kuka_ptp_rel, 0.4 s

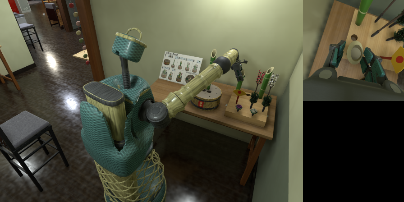R joints 116 21 34 51 110 78 100, 1011 -428 155, 7 -47 -88, -99 -14 0, 54. Torso joints 502. Base. Camera -629 -738 1020, 62 51 -59, 61 -79 -3

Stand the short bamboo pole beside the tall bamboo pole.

PTP_REL {A1 0.59, A2 0.38, A3 -0.28, A4 1.68, A5 -1.21, A6 -1.39, A7 -1.32}
